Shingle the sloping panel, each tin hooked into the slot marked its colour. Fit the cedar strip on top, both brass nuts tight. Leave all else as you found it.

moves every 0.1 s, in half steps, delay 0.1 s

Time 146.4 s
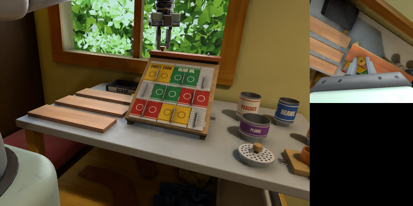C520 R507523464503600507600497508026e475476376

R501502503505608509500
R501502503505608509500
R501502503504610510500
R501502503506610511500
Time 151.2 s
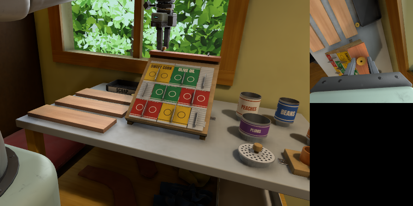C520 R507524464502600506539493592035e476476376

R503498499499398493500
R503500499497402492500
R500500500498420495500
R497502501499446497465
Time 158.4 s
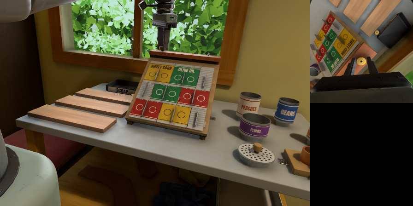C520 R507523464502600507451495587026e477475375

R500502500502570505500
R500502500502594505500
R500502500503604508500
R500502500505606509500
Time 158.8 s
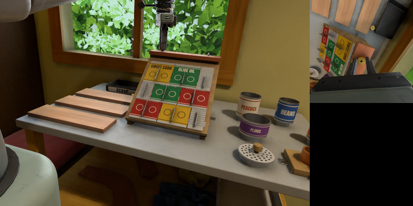C520 R507523464503600506504494600026e476476376

R500502500505606509500
R500502500503606508500
R500502500503606508500
R500502500503604508500
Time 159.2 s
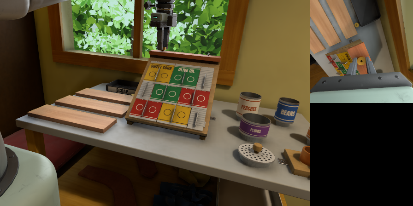C520 R507523464503600507574493567026e476474375

R500504500502604510500
R500502500502604510500
R500502500502604510500
R502502501502604510500
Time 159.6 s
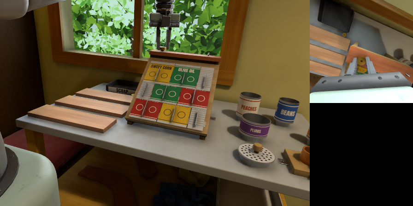C520 R507523464504600507600497494026e475474376

R502502501504604510500
R502502501505604509500
R502502501505604509500
R502502501506604511500
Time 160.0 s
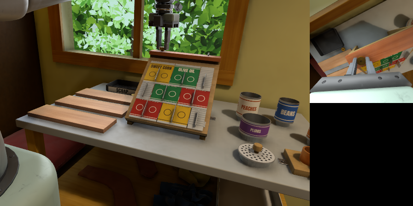C520 R507524464504600506566501425026e474475376

R502502501506604511500
R502502501507602509500
R502502501507602509500
R502502501507604509500
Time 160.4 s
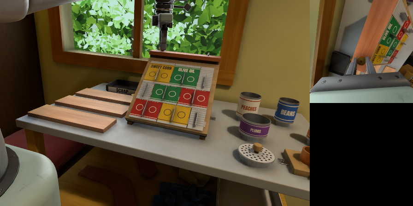C520 R507524464504600506494506400026e474476376

R502502501505604509500
R502502501505604509500
R502502501505604509500
R502502501504604506500
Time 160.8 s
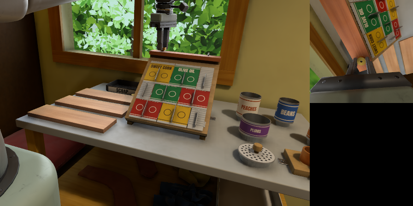C520 R507524464502600507425506434026e474476376

R502502501503604508500
R502502501503600508500
R500502500501582507500
R500502500502558505500
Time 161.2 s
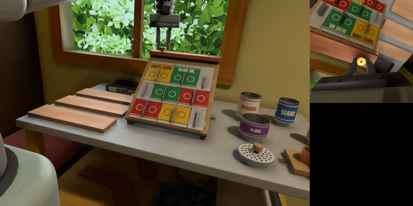C520 R507524464503600506400503503026e473477377

R500500500502530505500
hold
hold
R500500500500480500510
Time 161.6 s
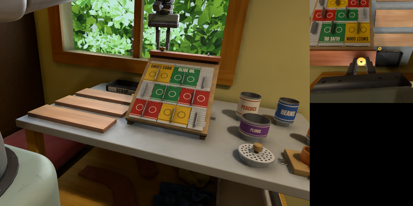C520 R507524464504600506403502523025e473476377

R500500500500454500500
R500500500498426499500
R500498500498406495500
R500500500499400493500
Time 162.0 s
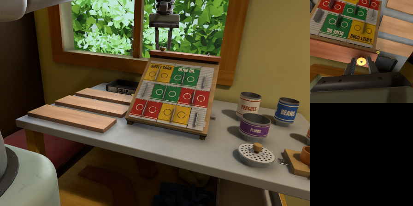C520 R508524464503600507402504481035e473476376

R498498499498398495500
R502500501496396494500
R502502501497396492500
R498500499499396493500
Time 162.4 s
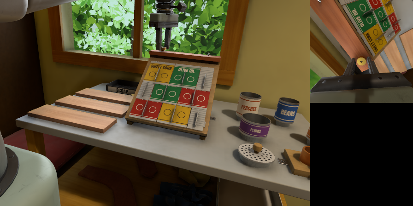C520 R508524464502600507444507418035e474476376

R498498499499396493500
R502502501497398492500
R500500500497398492500
R498500499496396494500e496500500
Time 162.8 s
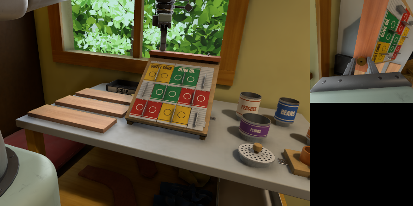C520 R508524464503600507519506402035e474475376

R501500498497396492500
R499502502497398492500
R500498500498398495500
R501500498498396495500
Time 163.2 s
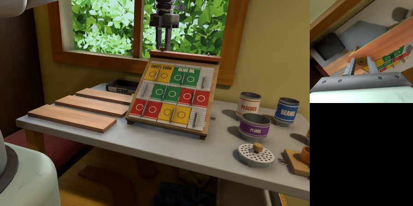C520 R507524464503600507583502444035e474475376

R498500499497396492500
R500500500498396490500
R502502501497396492500
R500498500499398493500
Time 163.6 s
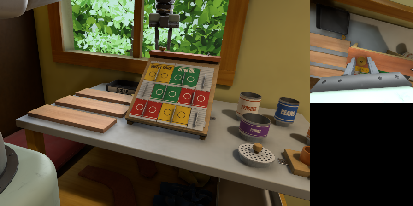C520 R507524464503600507598496519035e475474376

R500502500499398493500
R500498500497396492500
R500500500497396492500
R499502502496396494500
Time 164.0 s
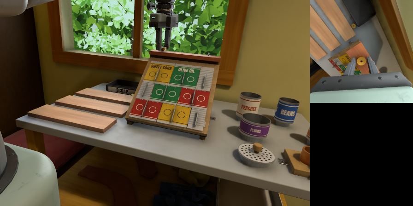C520 R507524464503600507555493583035e475473375

R500498500497398492500
R502502501497398492500
R498498499499400493500
R500502500498418495500
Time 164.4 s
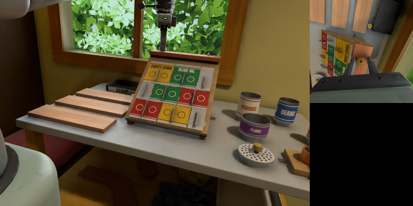C520 R507524464503600507481494598035e476474375

R500498500499446497465
R500502500500492500500
R500500500501534503500
R500500500502570505500
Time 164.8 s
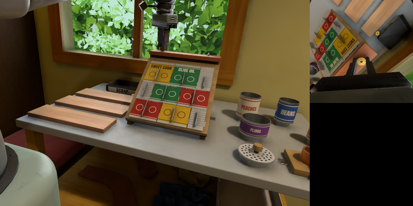C520 R507524464503600507457495590026e476474375

R500500500504594506500
R500500500503602508500
R500500500505604509500
R500500500505606509500
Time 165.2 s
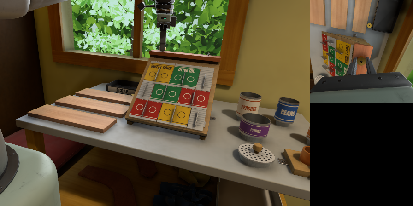C520 R507524464503600506524494597026e475475376

R500500500503606508500
R500500500503604508500
R500500500503604508500
R500500500503604508500
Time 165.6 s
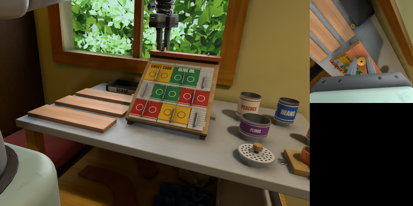C520 R507524464503600506586494551026e475474376

R500500500503604508500
R500500500505604509500
R500500500504604510500
R500500500504604510500
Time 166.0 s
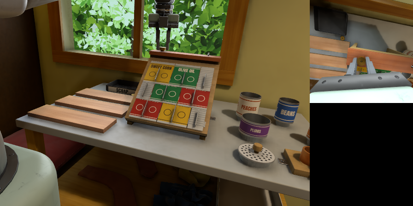C520 R507524464504600507597498475026e474473376

R500500500504602510500
R502500501506602511500
R502500501506604511500
R502500501506604511500
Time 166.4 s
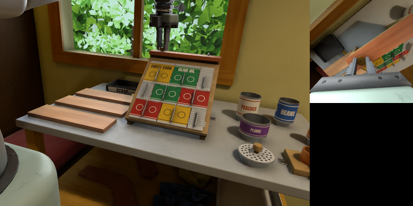C520 R507524464504600506551503414026e473475376

R502500501507604509500
R502500501507604509500
R502500501507604509500
R502500501507604509500
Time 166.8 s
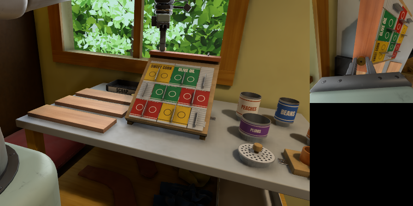C520 R507524464504600505475506403026e473476377

R502500501505604509500
R502500501506604507500
R502500501506604507500
R502500501504604506500
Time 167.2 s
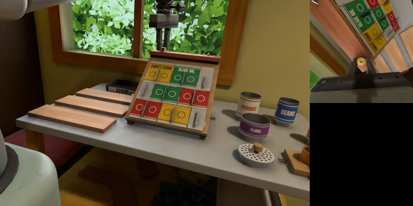C520 R507524464503600506414505450026e473475377

R502500501503600508500
R500500500504580506500
R500500500502556505500
R500500500500530504500
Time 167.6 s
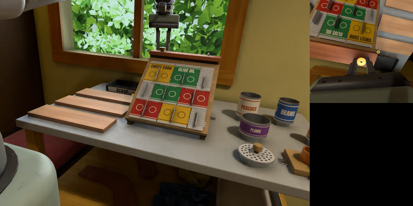C520 R507524464504600507401503514026e472475377

hold
R500500500501502503500
hold
hold
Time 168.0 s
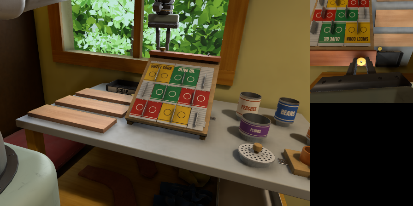C520 R507524464504600506403502523025e472475377

R500498500501478503510
R500498500500454500500
R500498500499428497500
R500500500498408495500
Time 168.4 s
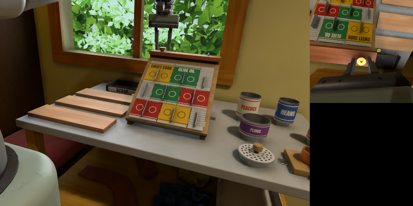C520 R507524464503600507400503499035e472474377

R500500500498398495500
R500500500498396495500
R500500500497396492500
R500500500497396492500
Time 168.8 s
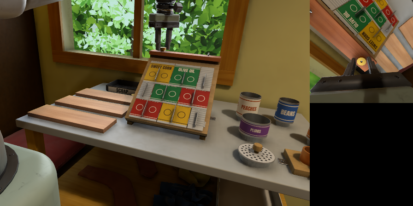C520 R508524464502600507429506430035e473474376

R500500500497396492500
R500500500499398493500
R498500499498398495500
R501500498497396492500
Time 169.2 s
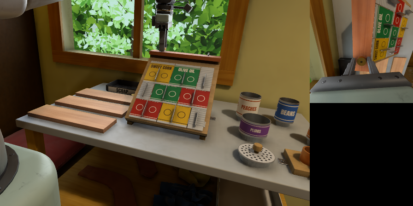C520 R507524464503600507499507400035e474474376

R502502501497396492500
R498498499497396492500
R500500500497396492500
R500500500498398495500
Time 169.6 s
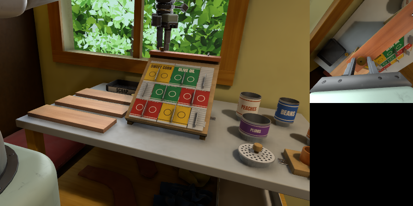C520 R507524464503600507571503429035e474473376

R500502500496398494500
R500500500497398492500
R500500500497396492500
R501498498499396493500
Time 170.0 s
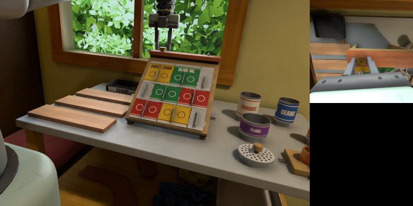C520 R507524464502600507600498500035e475475376

R500502500499396493500
R499498502497398492500
R499500502497398492500
R500502500497396492500
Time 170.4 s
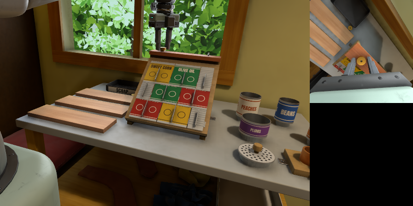C520 R507524464503600507571493570035e476475376

R499498497499396493500
R500500500498398495500
R502500501497398492500
R502502501497400492500
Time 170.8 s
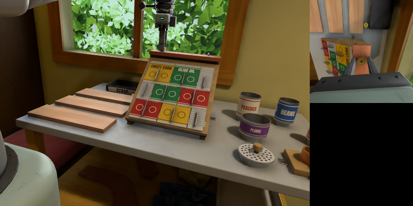C520 R507524464502600507500493600035e476474375

R500500500498418495500
R500500500499446497465
R500500500500490500500
R498500499501530503500
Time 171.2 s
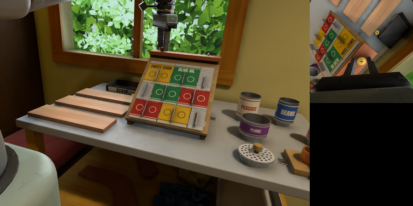C520 R508524464502600507451495587026e477475375

R498500499501562503500
R498500499502584505500
R498500499503594508500
R498500499505594509500
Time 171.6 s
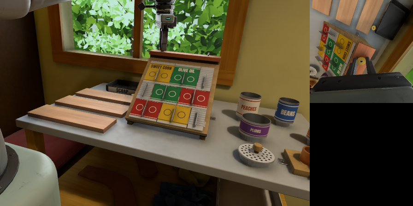C520 R508524464503600506498494600026e476475376

R499500502504594506500
R499500502504594506500
R499500502503596508500
R499500502503596508500
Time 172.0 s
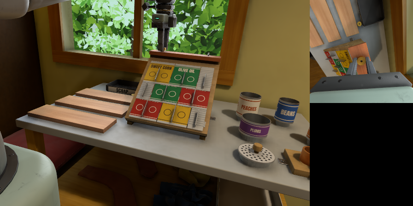C520 R508524464503600507563493577026e476474375

R499500502503594508500
R499500502503594508500e494502500
R499500502505594509500
R499500502505594509500
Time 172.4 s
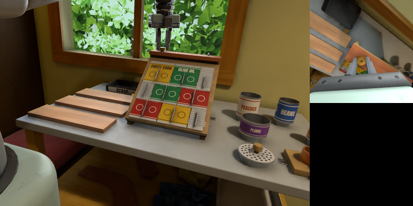C520 R507524464503600506598496517026e474473376

R501500503505596509500
R501500503505596509500
R501500503505594509500
R501500503504594510500
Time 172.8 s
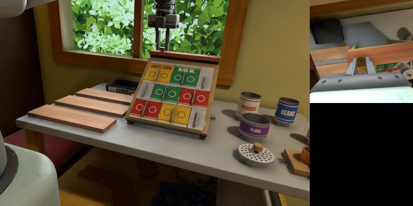C520 R507524464504600506586499449026e473473376

R501500503506594511500
R503500503507596509500
R504498502507598509500
R504498502507598509500
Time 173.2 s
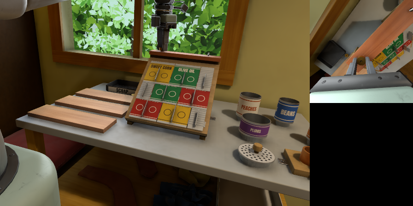C520 R507524464504600505534504406026e473475377

R504498502508600508500
R504498502506602507500
R504498500503602508500
R503498499505600509500
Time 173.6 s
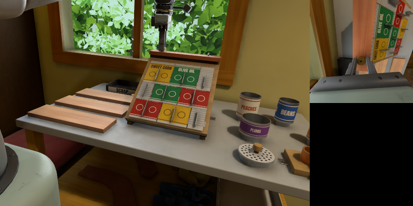C520 R507524464503600506465507406028e473476377

R503500499506600507500
R500500500504594506500
R502500501502578505500
R502500501503558503500
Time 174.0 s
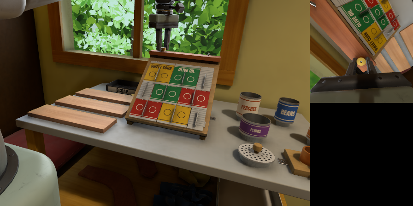C520 R507524464503600506414505449028e473476377

R501498503504534502500
hold
hold
R501498503500504500513
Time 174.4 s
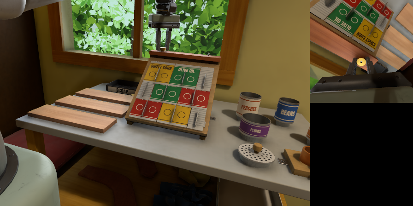C520 R507524464502600507406504466027e472475377

hold
R500500500
hold
R499498502
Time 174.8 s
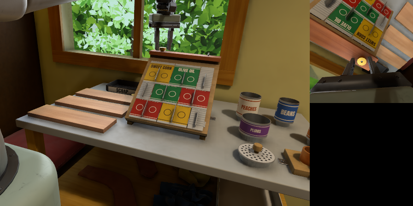C520 R507524464502600507405504468040e473475377

R502484501503500499500
R497470501503496497504
R479456509504480495500
R461464521504462495500
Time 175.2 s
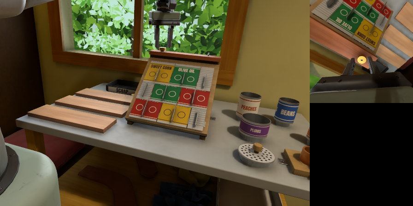C520 R507520464504600509407506465044e471472376

R438482530504434491500
R421506539504412486500
R427532541502402486500
R444552535501398483500
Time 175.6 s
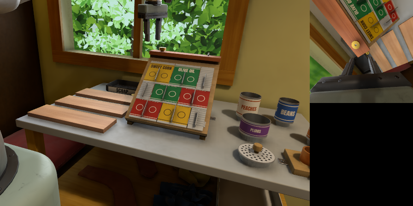C520 R492518472505599514439514422044e463471378

R455564531501396481500
R455566529500396480500
R459570531500398478500
R462574530500398478500
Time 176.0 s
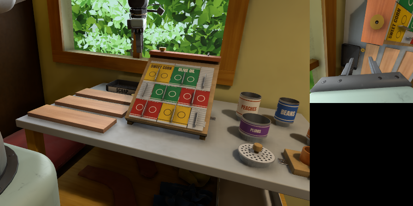C520 R482532478507598518514517403044e458473380

R470580524499398476500
R484592522499400476500
R498600514498412478500
R510602506500428480500
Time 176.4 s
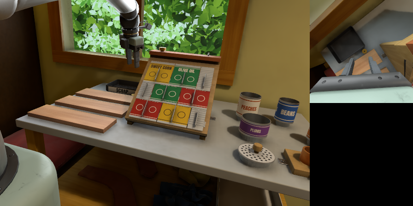C520 R477551484508597524579508440044e457481382

R511596505501450487500
R507582503500472494500
R504558502500488496500
R503534499
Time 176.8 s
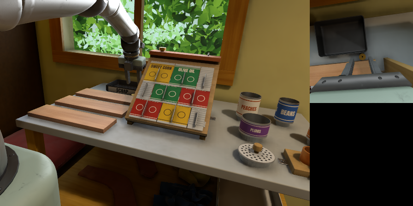C520 R478570484508596526595501469044e458491383

R500514500
hold
hold
hold
